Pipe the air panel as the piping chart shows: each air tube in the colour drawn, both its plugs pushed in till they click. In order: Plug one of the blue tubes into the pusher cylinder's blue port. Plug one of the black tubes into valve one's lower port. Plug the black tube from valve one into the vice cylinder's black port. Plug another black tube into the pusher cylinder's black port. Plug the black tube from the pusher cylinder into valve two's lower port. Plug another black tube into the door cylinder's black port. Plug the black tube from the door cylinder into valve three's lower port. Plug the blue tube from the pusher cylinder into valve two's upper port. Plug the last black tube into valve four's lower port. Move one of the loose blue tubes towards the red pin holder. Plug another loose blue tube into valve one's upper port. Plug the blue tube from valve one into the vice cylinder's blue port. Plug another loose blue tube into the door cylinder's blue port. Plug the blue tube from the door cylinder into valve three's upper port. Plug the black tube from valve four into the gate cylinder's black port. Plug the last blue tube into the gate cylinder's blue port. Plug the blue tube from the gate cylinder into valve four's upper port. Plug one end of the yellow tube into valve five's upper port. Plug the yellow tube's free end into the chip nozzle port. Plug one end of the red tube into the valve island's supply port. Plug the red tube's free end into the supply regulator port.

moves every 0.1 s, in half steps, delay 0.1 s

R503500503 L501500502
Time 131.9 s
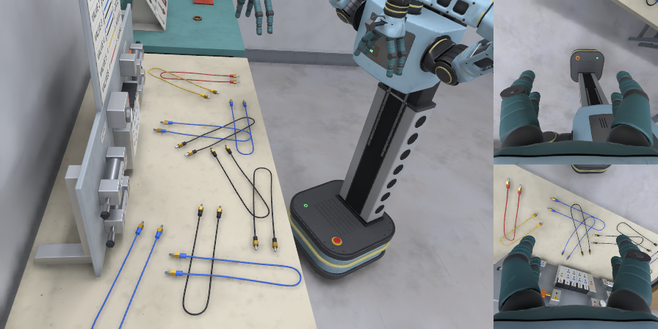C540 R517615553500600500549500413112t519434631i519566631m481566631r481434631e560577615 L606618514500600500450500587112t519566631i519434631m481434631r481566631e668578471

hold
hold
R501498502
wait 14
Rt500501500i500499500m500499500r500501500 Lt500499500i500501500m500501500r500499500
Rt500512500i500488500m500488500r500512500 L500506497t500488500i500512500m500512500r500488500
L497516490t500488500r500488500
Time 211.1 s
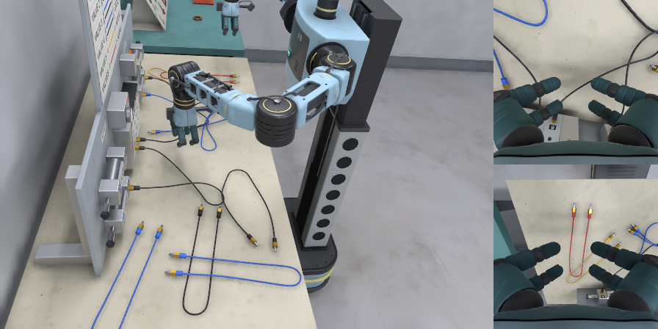C540 R500662635500600499512499401035t519474610i519526610m481526610r481474610e561628676 L476685484499600500547501412035t519526610i519474610m481474610r481526610e534625434

L578498402500416497500
L576500403499416498500
L576500403499416498500
L576500403499416498500
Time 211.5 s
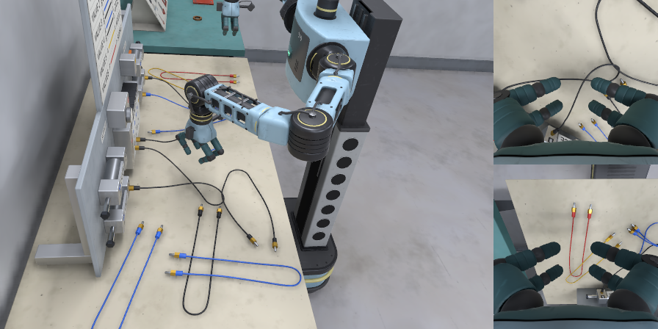C540 R500662635500600499512499401035t519474610i519526610m481526610r481474610e560628676 L489685467500600500584501445035t519526610i519474610m481474610r481526610e553624425

L578500402500416497500
L578500402500416497500
L578500402500418497500
L576500403499418498500
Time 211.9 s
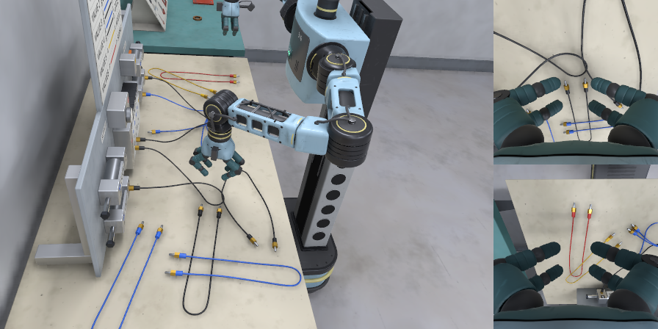C540 R500662635500600500512500401035t519474610i519526610m481526610r481474610e560628676 L502685450500600501600500492035t519526610i519474610m481474610r481526610e573622422

L575500404499418498500
L576508406499418498500
L571518410499422498500
L556542429499440498500
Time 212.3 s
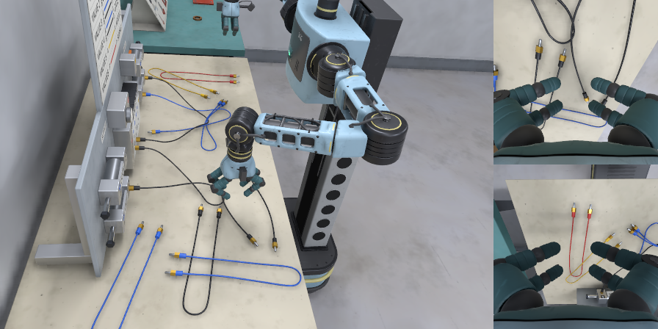C540 R500662635500600500512500401035t519474610i519526610m481526610r481474610e560628676 L515686434500600501592500540035t519526610i519474610m481474610r481526610e589620424

L538560454499462498500
L518562478497482500500
L509548492
L503526500
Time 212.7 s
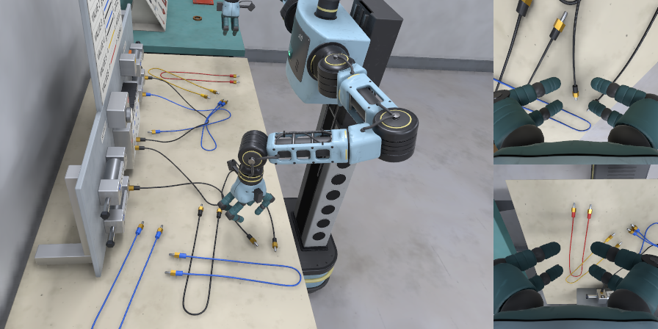C540 R500662635500600500512500401035t519474610i519526610m481526610r481474610e560628676 L519696428501600500583499556035t519526610i519474610m481474610r481526610e592619425

hold
L501502502500500500500
hold
hold
hold
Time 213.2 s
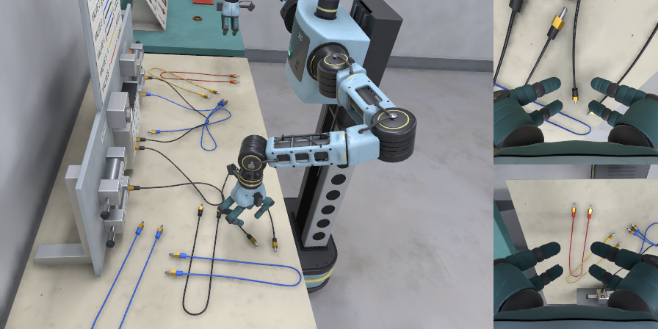C540 R500662635500600500512500401035t519474610i519526610m481526610r481474610e560628676 L519697428501600500583499556035t519526610i519474610m481474610r481526610e591619424

hold
L501498502
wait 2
L497524500500496500500t500496499i500504499m500504499r500496499
L496548498498492501500
L497566497500490503500
L500566497500492503500t500494499i500505499m500506499r500494499
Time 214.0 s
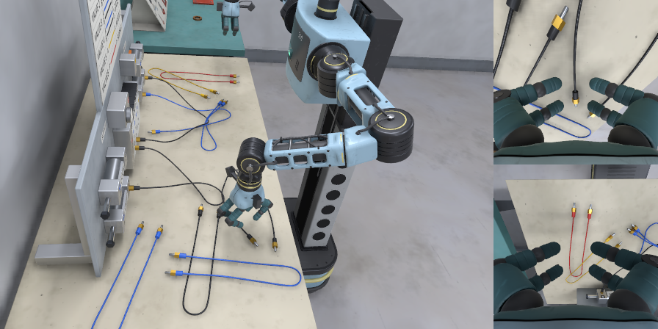C540 R500662635500600500512500401035t519474610i519526610m481526610r481474610e560628676 L519703428501600500581499558029t519522609i519477609m481477609r481523609e589620424

L502552499t500495500i500505500r500495500
L500534500t500495500i500505500m500505500r500495500
L501516502t500495500i500505500m500505500r500495500
Lt500495500i500505500m500505500r500495500
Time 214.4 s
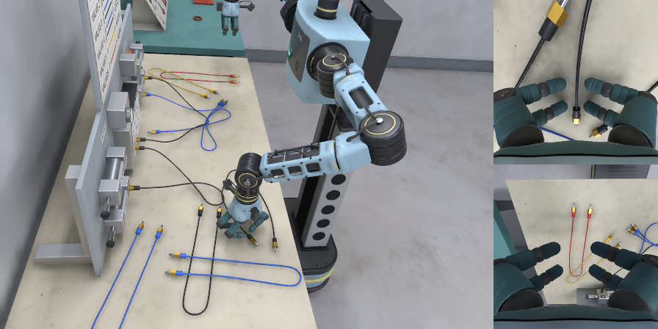C540 R500662635500600500512500401035t519474610i519526610m481526610r481474610e560628676 L518711427500600500580500560020t519517609i519482609m481482609r481518609e586621423

Lt500495500i500505500m500505500r500495500
Lt500495500i500505500m500505500r500495500
Lt500495501i500504501m500504501r500496501
Lt500496501i500504501m500504501r500496501
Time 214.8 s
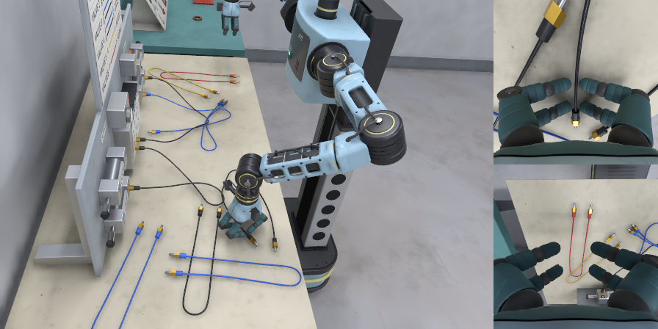C540 R500662635500600500512500401035t519474610i519526610m481526610r481474610e560628676 L518711428500600500580500560007t519511608i519487608m481488608r481512608e586621423

Lt500496501i500504501m500504501r500496501
Lt500495500i500505500m500505500r500495500
Lt500495500i500505500m500505500r500495500
L502502499t500499500i500501500m500505500r500495500
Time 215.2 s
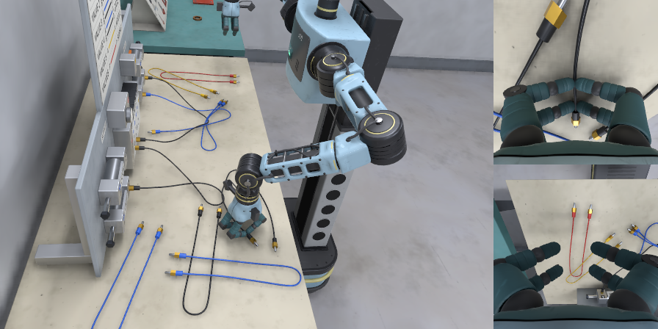C540 R500662635500600500512500401035t519474610i519526610m481526610r481474610e560628676 L518711428499600500580500560000t519506610i519491609m481492609r481508609e586621423

L502494499t500497498i500505497m500505497r500495497
L502480499t500491491i500514488m500514488r500487488
L502450499t500486486i500521479m500520479r500480479e522498502
L498420501500504500500t500485485i500522477m500521477r500479477e527498504
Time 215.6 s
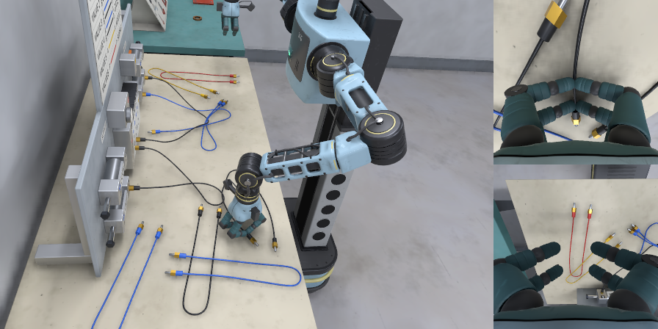C540 R499662635500600500512500401035t519474610i519526610m481526610r481474610e560628676 L518709427500600500580500560000t519504609i519492609m481494609r481506609e588620423

L486396511499524498500t500486487i500520479r500480479
L469388519497548497500m500519479
L451400529496574498500
L436420536496592498500m500519480
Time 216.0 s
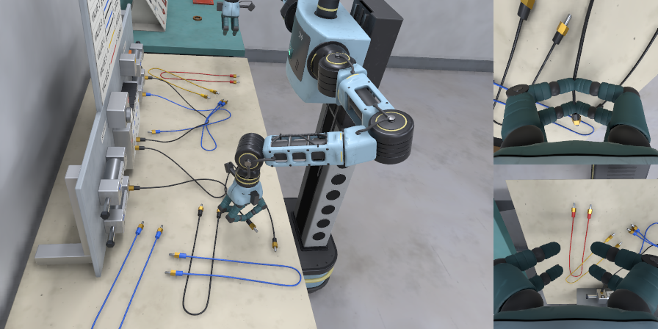C540 R500661635500600500512500401035t519474610i519526610m481526610r481474610e560627676 L515692429500600499589500546000t519504608i519493608m481495608r481505608e589620424

L430438541495602497500
L429448542493606498500
L429452542493608501500
L429454542494608502500
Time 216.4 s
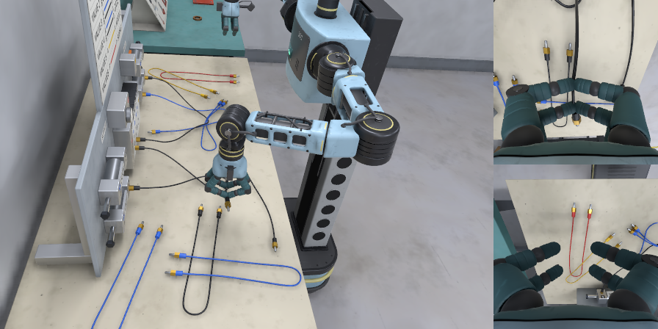C540 R499662635500600500512500401035t519474610i519526610m481526610r481474610e560627676 L503681436500600496599500487000t519503608i519493608m481495608r481505608e576621422

L430454541495608504500
L430456541495606504500
L430458541497606505500e435496506
Re501494502 L424460540497606505500e433492510
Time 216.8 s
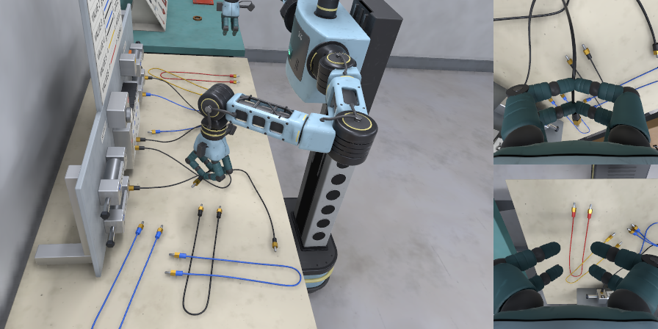C540 R500662635500600500512500401035t519474610i519526610m481526610r481474610e561627676 L490673443495600494571500430000t519503608i519493608m481495608r481505608e565621422

L418472538498602507500
L410486531498592507500t500487488
L407512518498564507500
L411530504
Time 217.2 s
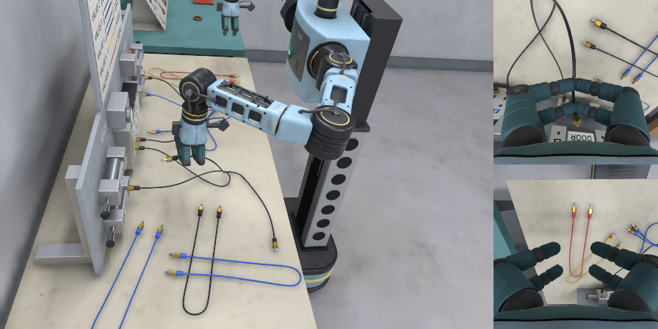C540 R500662635500600500512500401035t519474610i519526610m481526610r481474610e561627676 L475669449489599498520500402000t519503608i519493608m481495608r481505608e551621425

L429532495
L449522494
L473510496
hold
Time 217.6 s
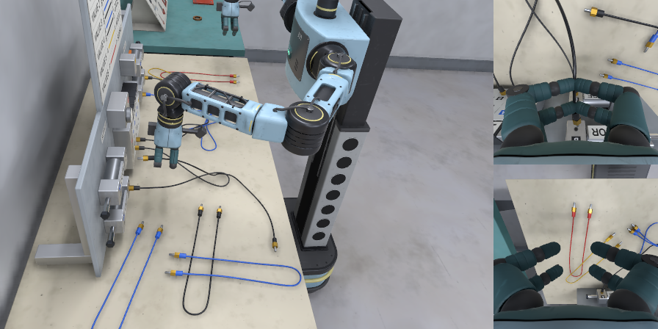C540 R499662635500600500512500401035t519474610i519526610m481526610r481474610e561627676 L463674449488599499511500401000t519503608i519494608m481495608r481505608e543622429

hold
hold
L503500500500500500500
L502500499
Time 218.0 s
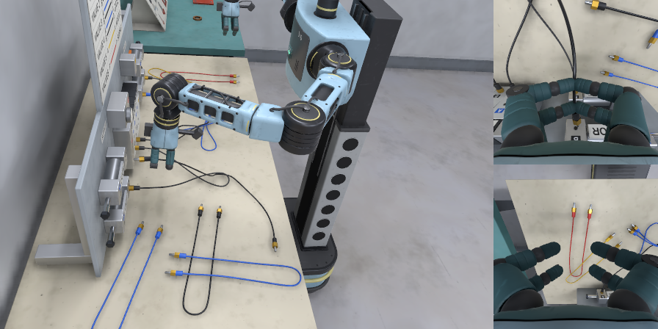C540 R500662635500600500512500401035t519474610i519526610m481526610r481474610e561627676 L462674448487599499512500401000t519503608i519494608m481495608r481505608e543622429

L496502498501506494500
L489502496500510490500
L483502498
L480500498
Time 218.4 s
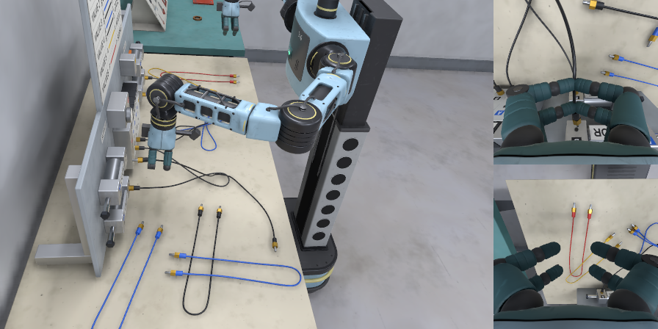C540 R500662635500600500512500401035t519474610i519526610m481526610r481474610e561627676 L461675448492600499508500400000t519503608i519494608m481495608r481505608e539622430

L482500499500502500500
L483498498
L485498494
L485498494
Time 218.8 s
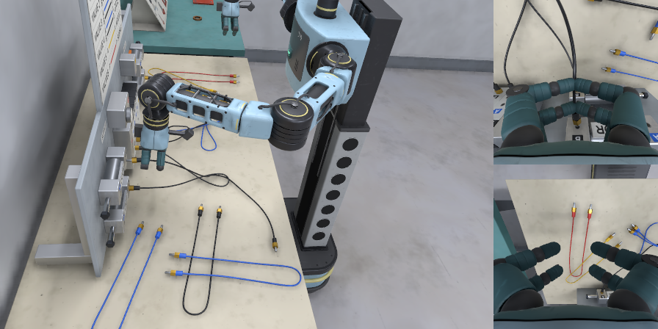C540 R500662635500600500512500401035t519474610i519526610m481526610r481474610e561627676 L457675448492600499507500400000t519503608i519494608m481495608r481505608e536622432

L491500495
L495500497
hold
hold
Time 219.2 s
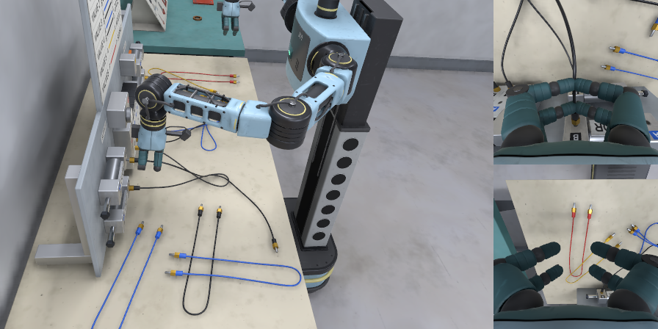C540 R500661635500600500512500401035t519474610i519526610m481526610r481474610e561627676 L456675447492600499507500400000t519503608i519494608m481495608r481505608e536623433

hold
L490498500
L486498498
L480498498
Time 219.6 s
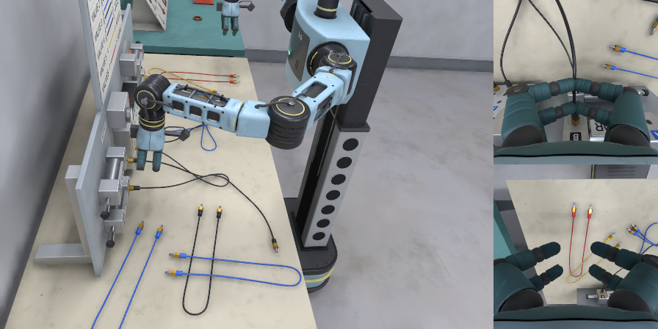C540 R500662635500600500512500401035t519474610i519526610m481526610r481474610e561627676 L455675447492600499506500400000t519503608i519494608m481495608r481505608e535623433

L478500498
L476500499
L478502498
L482500497
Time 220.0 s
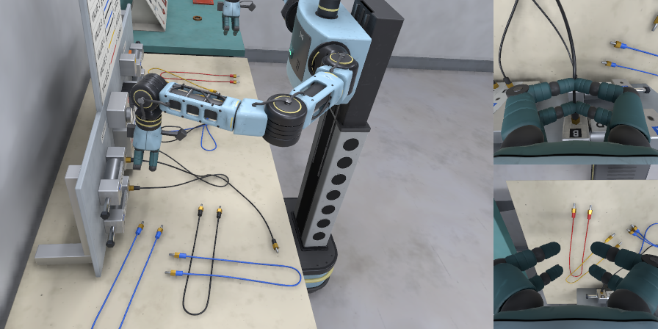C540 R500661635500600500512500401035t519474610i519526610m481526610r481474610e561627676 L453675446492600499507500400000t519503608i519494608m481495608r481505608e533623435

L485502497
L493502498e500494500
L503502500e508490494
L511500501
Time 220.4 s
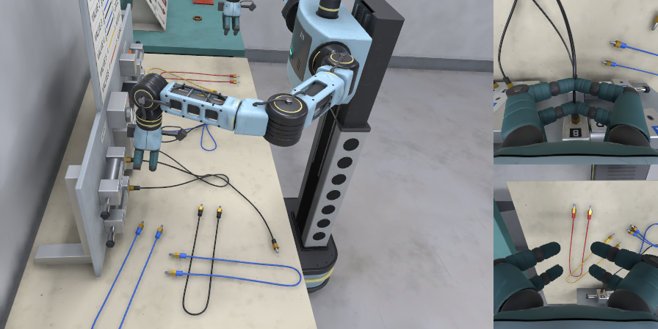C540 R500661635500600500512500401035t519474610i519526610m481526610r481474610e561626676 L454675447491600499506500400000t519503608i519493608m481495608r481505608e533622434

L517500502
hold
L511500501
Lt500488489i500518482m500517482r500483482
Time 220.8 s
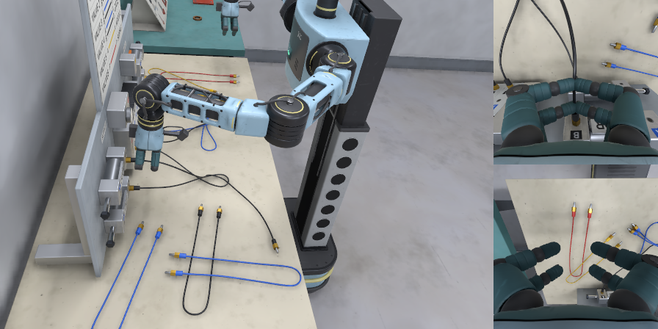C540 R499662635500600500512500401035t519474610i519526610m481526610r481474610e561626676 L455675447491600499507500400000t519503608i519493608m481495608r481505608e535622433

Lt500487488i500520480m500519480r500481480
hold
Li500519480r500482480
L504500499t500495493i500512488m500511488r500489488
L503498500t500510500i500496498m500494498r500506498
L504490499t500520502i500482502m500481502r500519502
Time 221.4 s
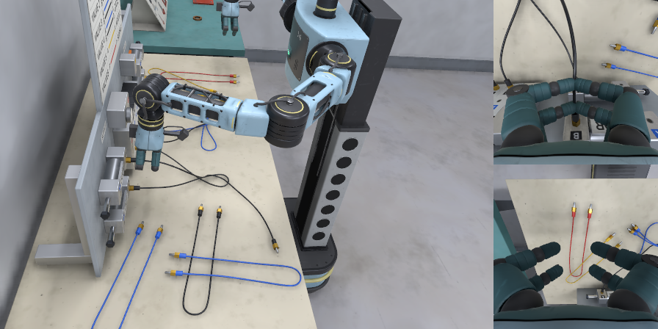C540 R499662635500600500512500401035t519474610i519526610m481526610r481474610e561627676 L455675447492600499507500400000t519505607i519494607m481495608r481505608e535622433

L513478500t500519503i500479503m500478503r500522503
L530462499500500497500t500515502i500480503m500479503
L552450497t500506501i500491501m500491501r500508501
L583450492501500494500i500498501m500498501
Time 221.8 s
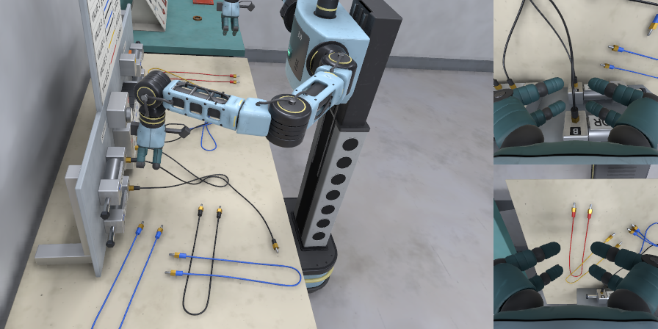C540 R500662635500600500512500401035t519474610i519526610m481526610r481474610e561627676 L458671447493600499507500400035t519525610i519474610m481474610r481525610e538620431

L614458488501498492500
L634474482501490489500
L641486477503478488500
L640500473502460490500
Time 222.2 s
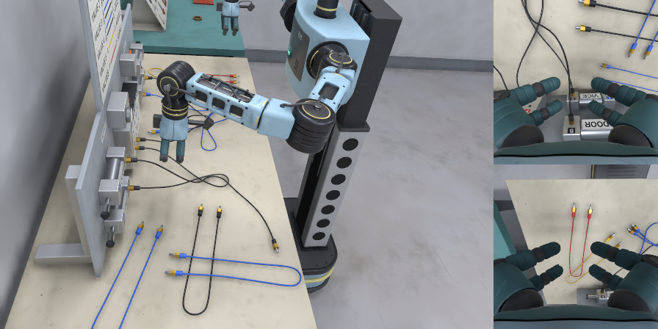C540 R500662635500600500512500401035t519474610i519526610m481526610r481474610e561627676 L476664445496600499510500400036t519526610i519474611m481474611r481526610e554619424

L633510470504444492500
L626520468502430493500
L620524468502422496500
L616528466500418497500
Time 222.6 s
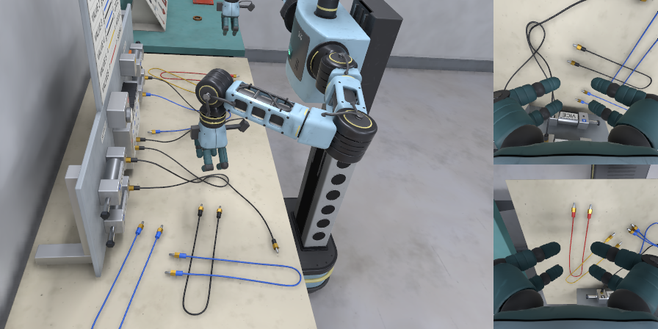C540 R500662635500600500512500401035t519474610i519526610m481526610r481474610e561626676 L499666440499600500542500409036t519526610i519474611m481474611r481526610e576620422

L615528467500416497500e618502516
L612530467500416497500e617506524
L612530467502416499500e616506535
L612534467502416499500e613502545
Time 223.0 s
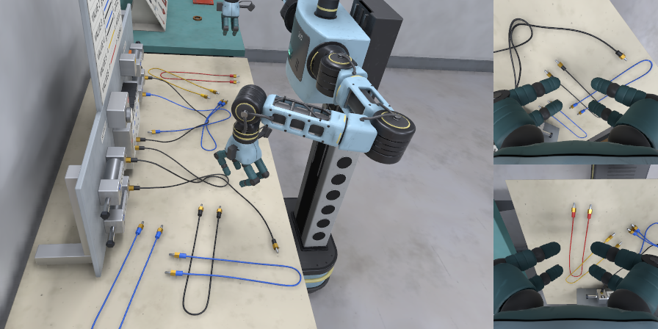C540 R500662635500600500512500401035t519474610i519526610m481526610r481474610e561627676 L518671434500600500580500440036t519526610i519474611m481474611r481526610e596620426

L610540468502418499500e609496553
L598562472500428497500e588498550
Re496508498 L582582478499440498500
L553596486499462498500
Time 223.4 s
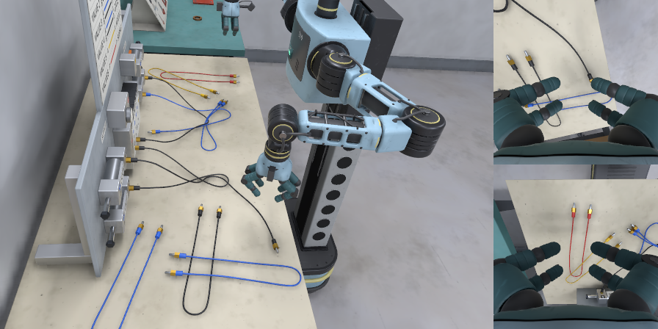C540 R500661635500600500512500401035t519474610i519526610m481526610r481474610e561627676 L536680429500600500599500483036t519526610i519474611m481474611r481526610e613620435

L526596494
L507576499500494500500
L503552500
L502526499
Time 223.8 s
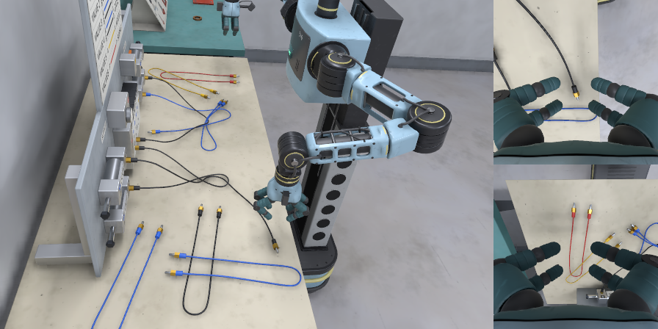C540 R500661635500600500512500401035t519474610i519526610m481526610r481474610e560628676 L541695428501600500600499496036t519526610i519474611m481474611r481526610e613619435

hold
L501502502
hold
hold
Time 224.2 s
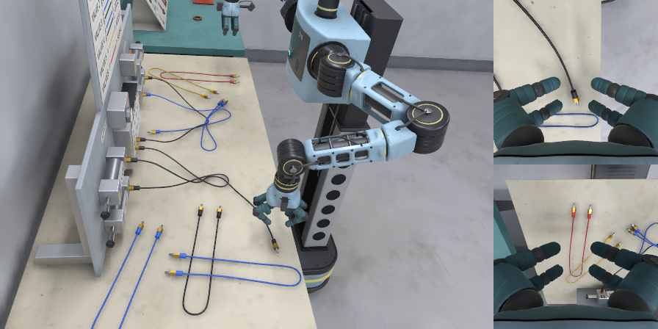C540 R500661635500600500512500401035t519474610i519526610m481526610r481474610e560628676 L541698427500600500600500496036t519526610i519474611m481474611r481526610e613619435

L492524496500482500500t500496499i500504498m500504498r500496499
L485548494500464500500
L482566491500456500500e464514475
Re500504500 L485566491498462501500t500495500i500505500m500505500r500495500e467514481
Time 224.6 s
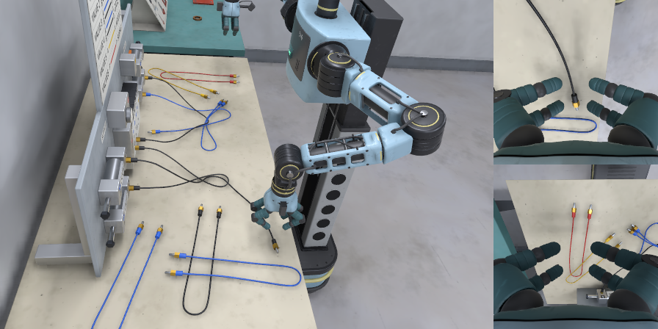C540 R500662635500600500512500401035t519474610i519526610m481526610r481474610e560628676 L539704427501600500599499512029t519522609i519477609m481477609r481523609e609620432

L492552496t500495500i500505500m500505500r500495500
L496532498498490501500t500495500i500505500m500505500r500495500
L501516502t500495500i500505500m500505500r500495500
Lt500495500i500505500m500505500r500495500
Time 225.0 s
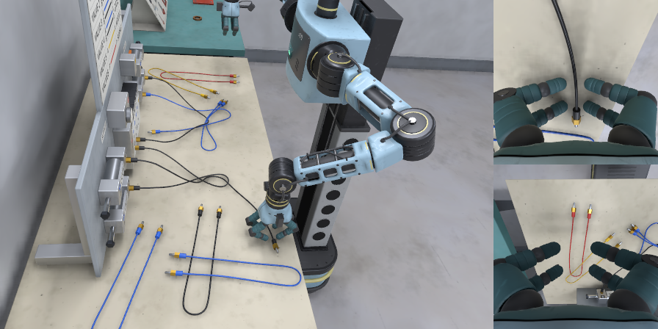C540 R500661635500600500512500401035t519474610i519526610m481526610r481474610e560628676 L538711426500600500598500522019t519517609i519482609m481482609r481518609e606622430

Lt500495500i500505500m500505500r500495500
Lt500495500i500504500m500505500r500495500
Lt500496501i500504501m500504501r500495501
L502504499t500496501i500504501m500504501r500496501
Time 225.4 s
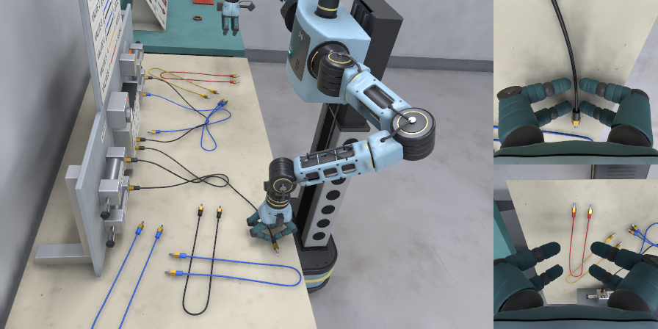C540 R500662635500600500512500401035t519474610i519526610m481526610r481474610e560628676 L538711426500600500598500522007t519510608i519487608m481488608r481512608e605622430

Lt500496501i500504501m500504501r500496501
Lt500495501i500504501m500504501r500495501
Lt500495500i500504500m500505500r500495500
L502504499t500495500i500505500m500505500r500495500
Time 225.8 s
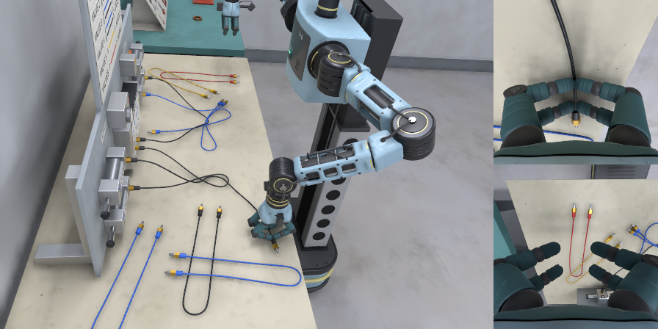C540 R500662635500600500512500401035t519474610i519526610m481526610r481474610e560628676 L538711426500600500598500522000t519505610i519491609m481492610r481507610e606622430

L502496499t500497500i500503500m500501500r500499500
L502482499t500494495i500510493m500509493r500490493
L502454499t500488488i500518483m500518483r500482483
L498422501t500484483i500523475m500523475r500478475
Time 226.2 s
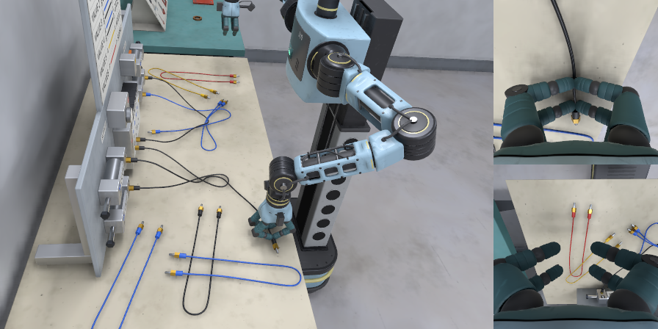C540 R500661635500600500512500401035t519474610i519526610m481526610r481474610e560628676 L538708426500600500598500522000t519504609i519492610m481493609r481505609e607621431

L496392508500504500500t500485485i500522477m500521478r500480477e529500517
L489376522500510500500e523502512
L472388548497526500500r500480479e496504498
L452412577496540498500i500521478e463502476
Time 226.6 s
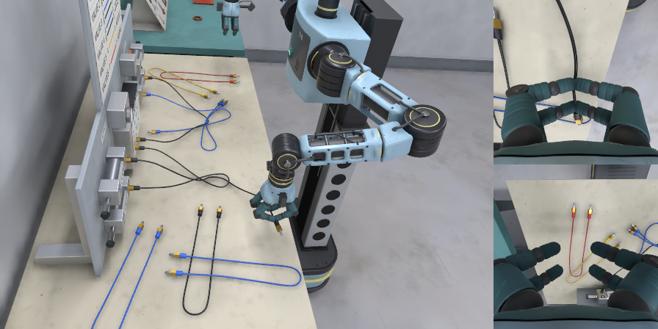C540 R500661635500600500512500401035t519474610i519526610m481526610r481474610e560628676 L536689429499600499599501517000t519503609i519493609m481495608r481504608e611621433

L432448598496554498500e426502459
L420472608497558500500e399502450
L416488613497562500500e379502451
L419492616497562500500
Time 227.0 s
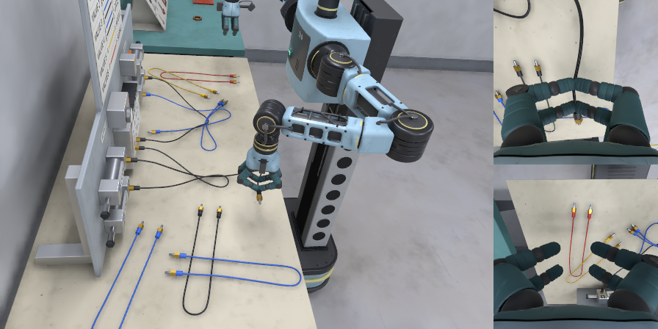C540 R500662635500600500512500401035t519474610i519526610m481526610r481474610e560628676 L523682446500600496599500484000t519503609i519493609m481495608r481504608e596621426

L423494618497564503500
L425494621497564503500
L430494623498566504500
L434494625498566504500
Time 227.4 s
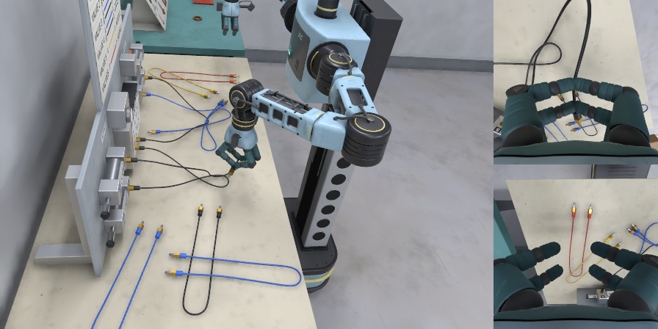C540 R500661635500600500512500401035t519474610i519526610m481526610r481474610e560628676 L509681467498600494586499448000t519503609i519493609m481495608r481504608e570622422

L434494622498566504500e349498529
L431494622498566504500e353494541
L430494620498564504500e360492556
L427494620499564506500e370496568
